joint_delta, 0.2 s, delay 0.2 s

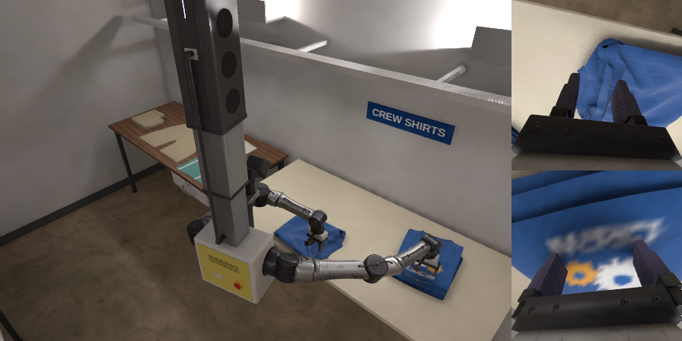R joints 69 58 -52 33 70 -87 -24, 532 -726 70, 7 -1 -100, 9 100 0, 94. L joints 95 -16 -100 79 97 -80 78, 401 -221 114, 0 0 -100, 28 96 0, 46. Torso joints 252. Base. Camera -914 -742 1529, 70 46 -55, 51 -86 -7

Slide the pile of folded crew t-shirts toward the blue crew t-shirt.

R494500501502503504501500 L500501500501500500500500 B500500500
